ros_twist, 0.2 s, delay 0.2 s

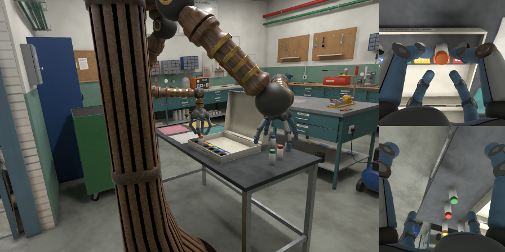R 587 -30 210, 0 0 -100, 0 100 0, 195, tips 0 -110 179, 109 0 179, 0 109 179, -109 0 179. L 305 498 125, 0 1 -100, -90 44 0, 56, tips 0 38 179, 38 0 179, 0 -37 179, -38 0 179. Base. Camera -19 -1036 590, 15 95 -26, 98 -17 -5

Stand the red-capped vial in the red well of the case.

right_twist: {linear: {x: 0.000, y: 0.000, z: 0.000}, angular: {x: 0.00, y: 0.00, z: 0.00}}
right_gripper: {position: 0.195}
right_thumb: {thumb_x: 0.000, thumb_y: 0.000, thumb_z: 0.000}
right_index: {index_x: 0.000, index_y: 0.000, index_z: 0.000}
right_middle: {middle_x: 0.000, middle_y: 0.000, middle_z: 0.000}
right_ring: {ring_x: 0.000, ring_y: 0.000, ring_z: 0.000}
left_twist: {linear: {x: -0.001, y: 0.000, z: 0.010}, angular: {x: 0.00, y: 0.00, z: 0.00}}
left_gripper: {position: 0.056}
left_thumb: {thumb_x: 0.000, thumb_y: 0.000, thumb_z: 0.000}
left_index: {index_x: 0.000, index_y: 0.000, index_z: 0.000}
left_middle: {middle_x: 0.000, middle_y: 0.000, middle_z: 0.000}
left_ring: {ring_x: 0.000, ring_y: 0.000, ring_z: 0.000}
cmd_vel: {linear: {x: 0.000, y: 0.000}, angular: {z: 0.00}}
